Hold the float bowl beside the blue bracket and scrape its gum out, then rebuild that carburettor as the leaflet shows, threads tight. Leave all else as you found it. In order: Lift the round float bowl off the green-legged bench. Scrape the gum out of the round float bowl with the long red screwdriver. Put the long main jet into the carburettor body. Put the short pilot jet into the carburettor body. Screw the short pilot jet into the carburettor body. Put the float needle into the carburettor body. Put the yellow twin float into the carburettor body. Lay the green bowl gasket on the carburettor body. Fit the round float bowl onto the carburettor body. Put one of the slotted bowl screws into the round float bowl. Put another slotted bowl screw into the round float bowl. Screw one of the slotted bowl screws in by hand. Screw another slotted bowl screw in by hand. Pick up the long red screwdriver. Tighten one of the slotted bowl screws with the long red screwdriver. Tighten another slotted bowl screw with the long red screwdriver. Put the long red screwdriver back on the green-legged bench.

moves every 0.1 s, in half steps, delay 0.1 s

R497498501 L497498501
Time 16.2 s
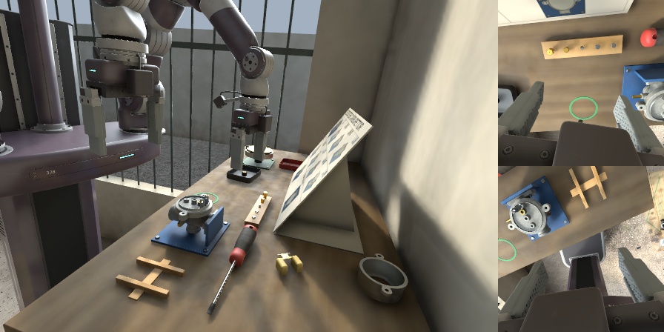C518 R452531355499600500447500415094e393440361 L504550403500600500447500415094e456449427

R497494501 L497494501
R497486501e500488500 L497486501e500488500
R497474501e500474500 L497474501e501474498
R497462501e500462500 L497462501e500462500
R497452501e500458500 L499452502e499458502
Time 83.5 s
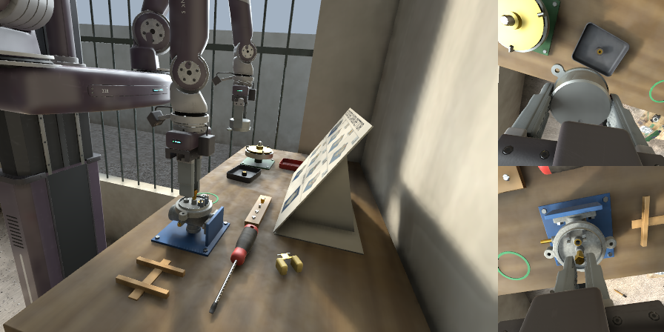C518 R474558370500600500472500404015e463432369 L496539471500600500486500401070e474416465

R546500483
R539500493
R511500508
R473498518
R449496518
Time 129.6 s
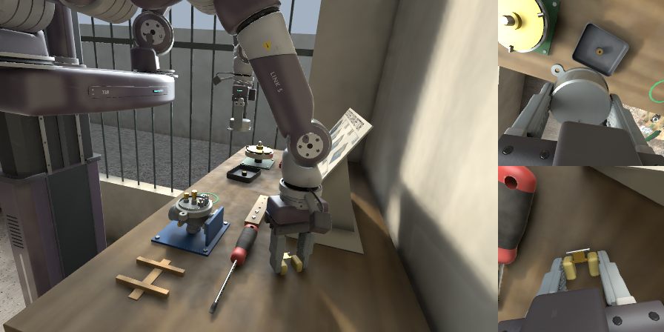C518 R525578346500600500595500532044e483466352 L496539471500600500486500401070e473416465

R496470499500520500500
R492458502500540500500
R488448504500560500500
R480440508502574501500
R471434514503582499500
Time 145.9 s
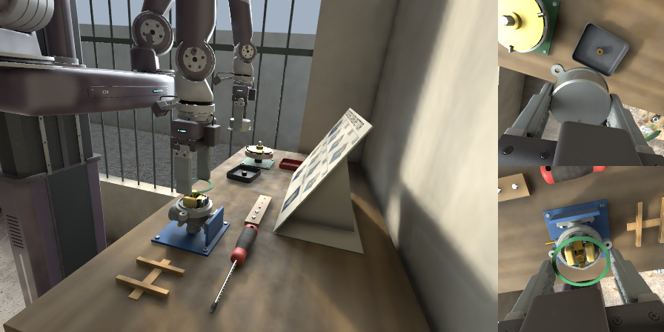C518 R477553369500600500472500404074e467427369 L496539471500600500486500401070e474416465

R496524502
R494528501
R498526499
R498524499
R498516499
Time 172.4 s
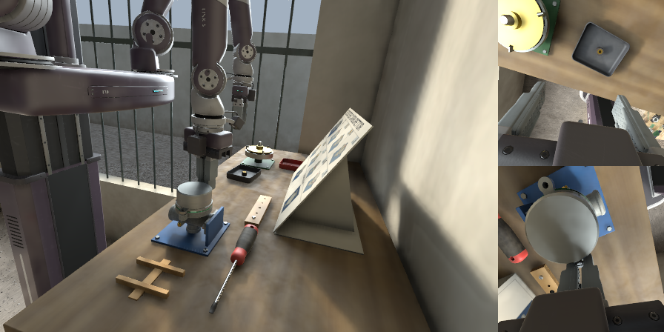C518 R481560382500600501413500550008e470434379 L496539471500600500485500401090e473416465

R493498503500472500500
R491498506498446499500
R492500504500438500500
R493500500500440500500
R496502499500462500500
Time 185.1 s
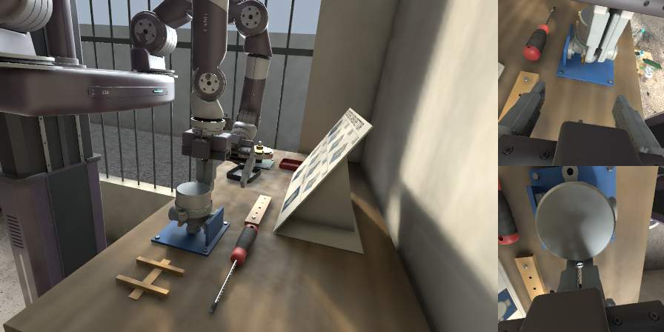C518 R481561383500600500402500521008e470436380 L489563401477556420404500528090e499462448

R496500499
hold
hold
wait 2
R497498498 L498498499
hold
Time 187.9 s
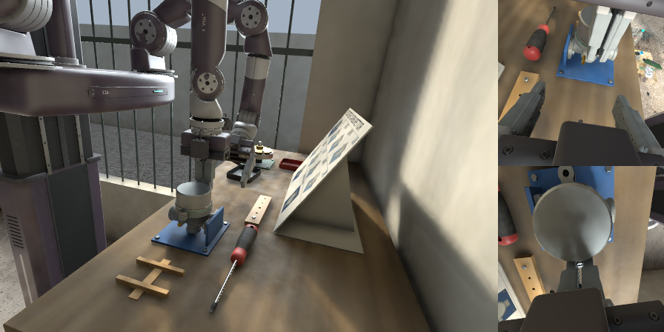C518 R480561383500600500402500521008e470436381 L490562401477556420404500528090e499462448

hold
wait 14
R498498496
hold
R498500499
R497500501
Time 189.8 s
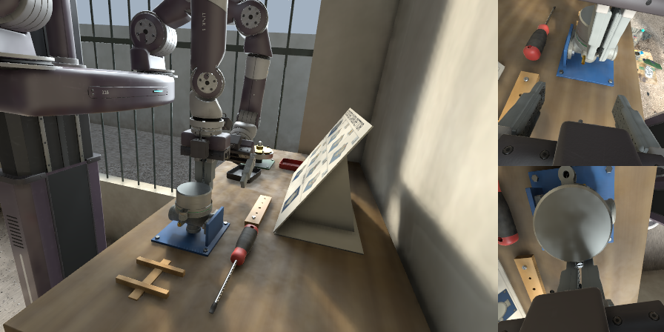C518 R480561383500600500402500521008e470436380 L490562401477556420404500528090e499462448

hold
hold
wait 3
R498500499500500500510
R498500499500500500504
hold
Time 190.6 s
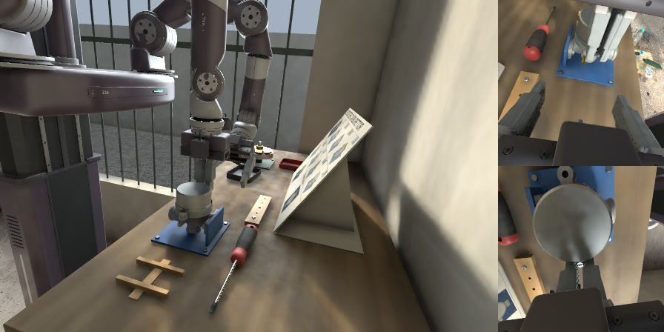C518 R480561383500600500402500521018e470436380 L490562401477556420404500528090e499462448

hold
hold
hold
R498498499
R498494499
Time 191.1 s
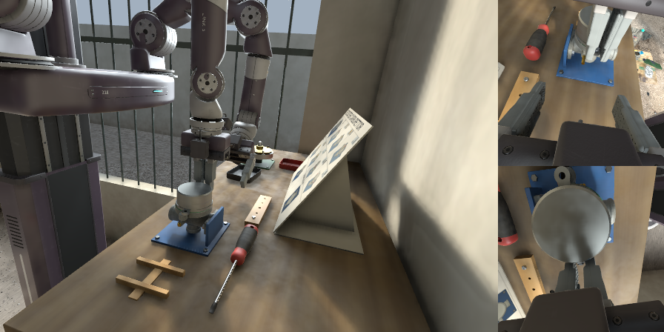C518 R480561383499600500402499521012e470436380 L490563401477556420404500528090e499462448

R499494502
R498496503
R498496503
R498498503
hold
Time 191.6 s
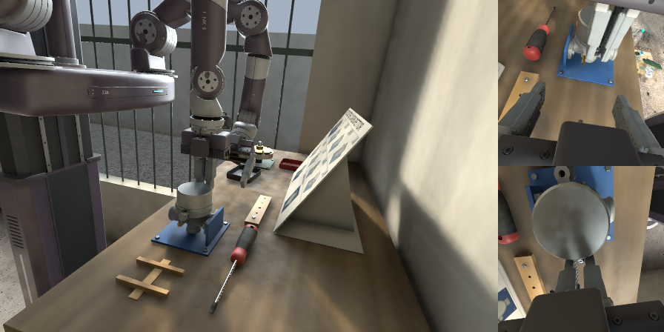C518 R480561383500600500402500521012e470435381 L490562401477556420404500528090e499462448

hold
hold
R498498499500500500497
hold
R497498501500500500497
hold
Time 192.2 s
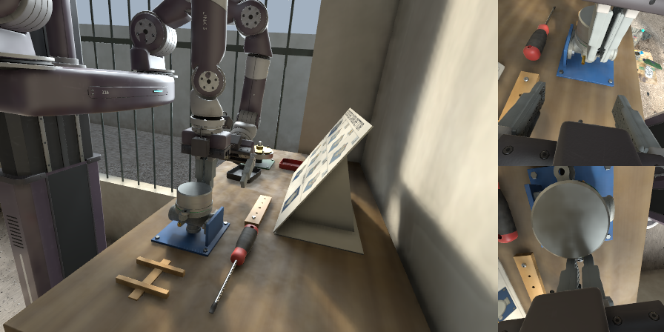C518 R480561383499600500402499521009e470435381 L490562401477556420404500528090e499462448

hold
hold
R498498496
R497498493
R497498493
R497498493
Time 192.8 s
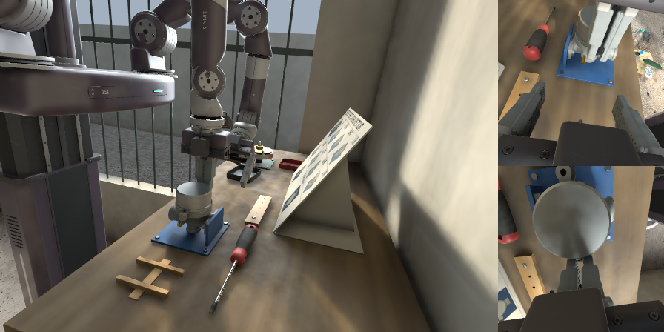C518 R480560383499600500402499521008e470435380 L490562401477556420404500528090e499462448

hold
hold
hold
R496500495
hold
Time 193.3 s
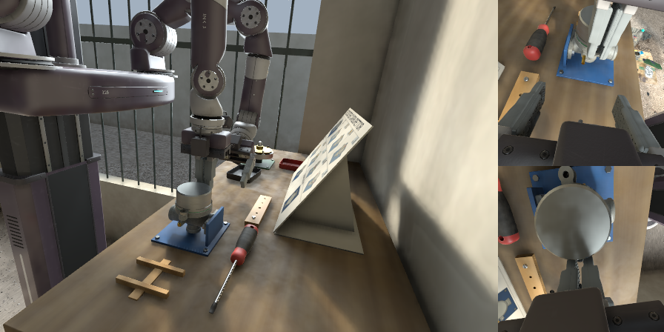C518 R480560382499600500402499521008e470435380 L490562401477556420404500528090e499462448

R497498493
R497498493
hold
hold
hold
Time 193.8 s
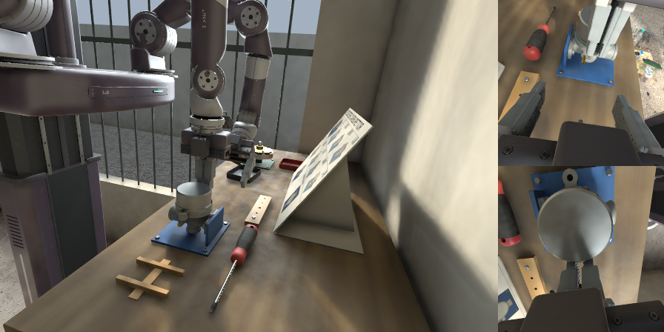C518 R481560382499600500402499521008e470435379 L490562401477556420404500528090e499462448

R497498501
R496498502
R498498503
hold
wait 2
R500498500
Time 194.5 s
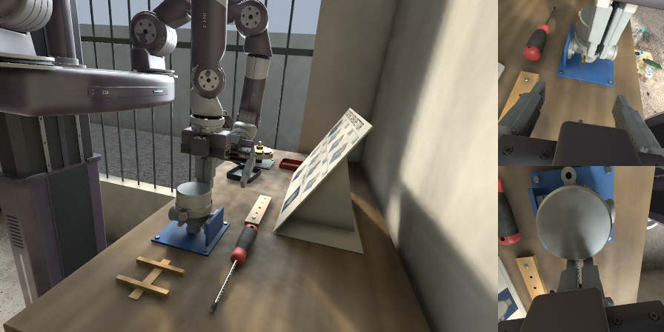C518 R480560382499600500402499521008e470435380 L490562401477556420404500528090e499462448

hold
R500500500
hold
R498502499
R498502499
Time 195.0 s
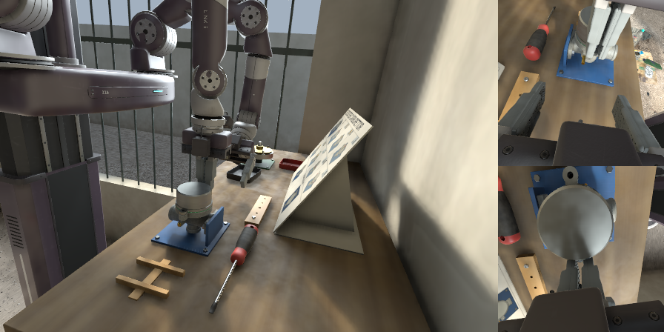C518 R481560382499600500402499521008e470435380 L490562401477556420404500528090e499462448

hold
hold
R497500501499482497500
R496500499499466497500
R496500499500474500500
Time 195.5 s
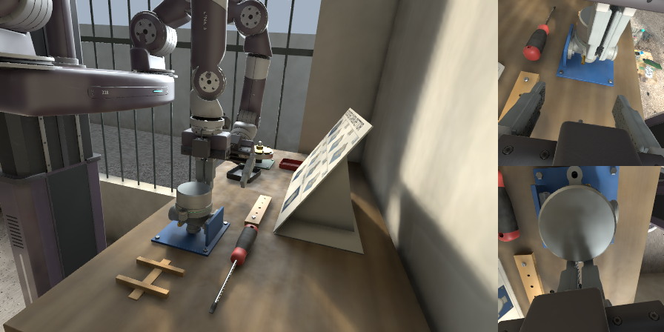C518 R480561382500600500400500508008e470435380 L490562401477556420404500528090e499462448

R497502501500490500500
hold
R500500500500504500500
R501500498500528500500
R503500499500552500500
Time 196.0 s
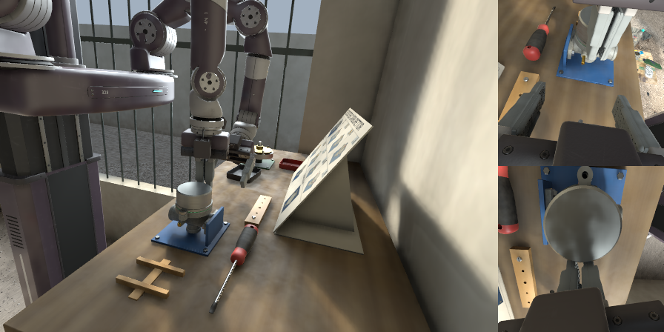C518 R480561382500600500401500512008e470435380 L489562401477556420404500528090e499462448

R504500498500564500500
R504500498501560498500
R501500498499538497500
hold
hold
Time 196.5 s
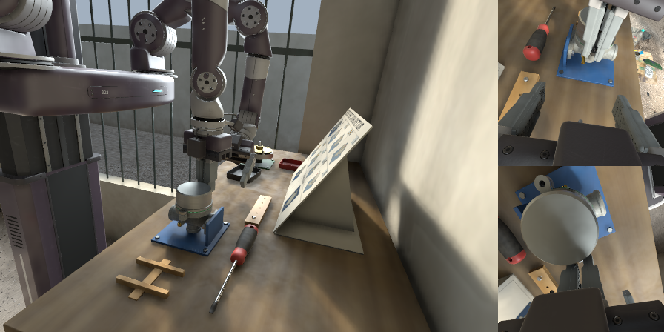C518 R481561382500600501413500550008e471435380 L489562401477556420404500528090e499462448

R498494499
R498490499
R498488499
hold
hold
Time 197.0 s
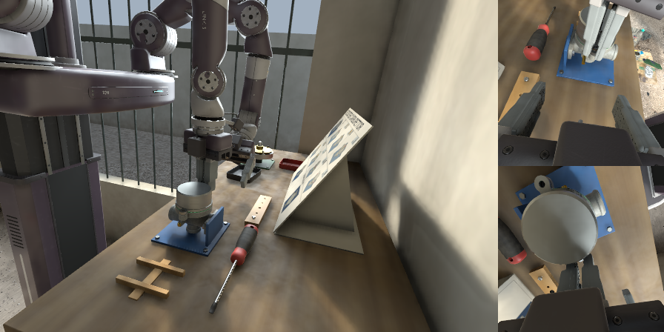C518 R481561382500600501413500550008e470435380 L490562401477556420404500528090e499462448

hold
R498494499500500500516 L499494504
R498492499 L502488508
R498488499 L503482517
R496488499498498499500 L503476524503498499500
R496482499498488499500 L509470536508480498500
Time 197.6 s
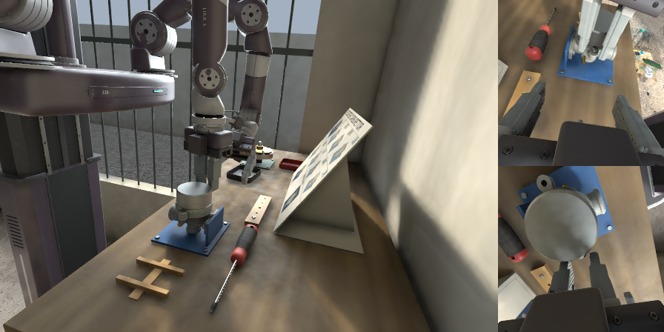C518 R482559382500600501413500550024e469433379 L490560404477556420404500527090e498458451

R498474499499474502500 L515468549516460499500
R506470499499450502500 L517470570527444499500
R516470501498430499500 L517472585539432500500
R530474502498420499500 L516472599545422505500
R546480500500414500500 L513472611547414506500
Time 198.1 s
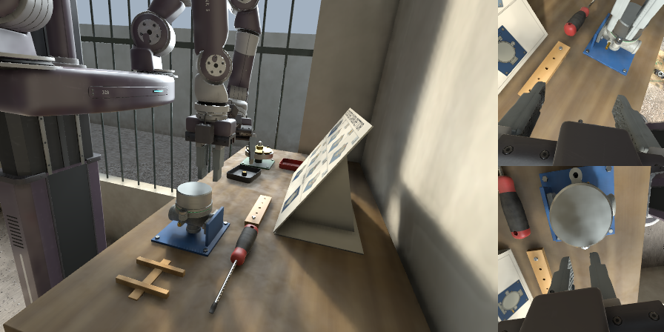C518 R483553382500600500401500517024e466428379 L495552419509571430401500487090e489443460

R560496501500414500500 L511472617549410507500
R565510501500418500500 L508472615546412510500
R555520502500430500500 L501474596537426516500
R538526502500444500500 L497478574525444520500
R530528502499448497500 L498478569520450521500e471472492
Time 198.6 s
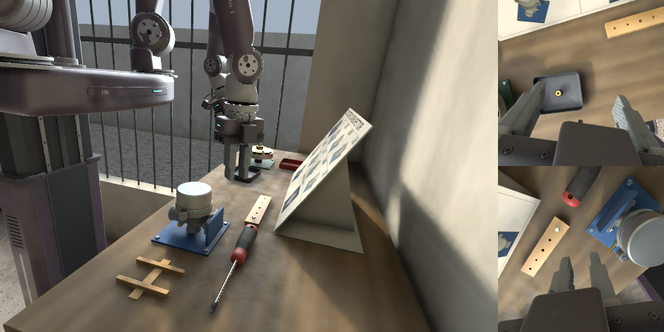C518 R500554383499600500420500440024e471435377 L497545451535593488441512420090e466422457

R528538502499442497500e510518502 L495476570512448528500e498472506
R526552501500432500500 L489476568500446542500
R522558500500436500500 L491478559492454543500
R514550500501454498500 L493484549493466531500
R506536499499472497500 L494490530496480519500
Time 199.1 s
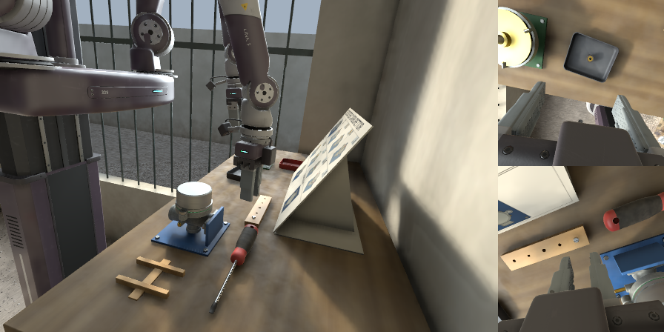C518 R507566383499600500464500407024e477448378 L496539468506600500479502402090e467417462

R499522497 L496494512
R498510499 L497496501502498501500
hold
hold
hold
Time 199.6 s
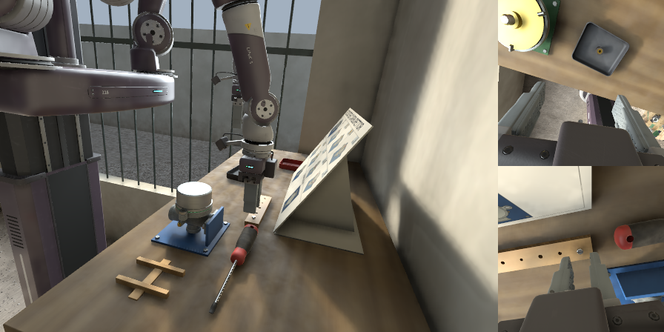C518 R508571383500600500472500404024e478451378 L495538471500600500486500401090e468417463

R496512499502500501500
R496526499
R497528498
R497520498
R497510498
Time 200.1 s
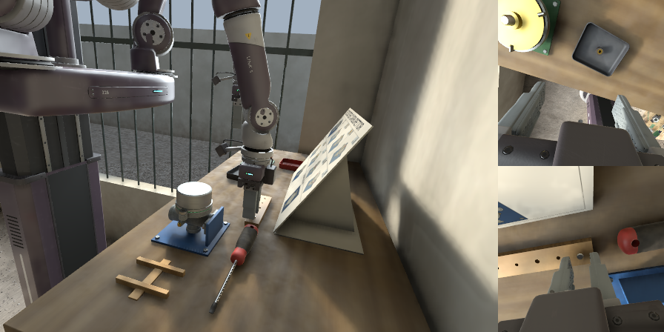C518 R508576383500600500472500404024e480456378 L496539471500600500486500401090e468417463

hold
hold
R498498499500500500476
hold
hold
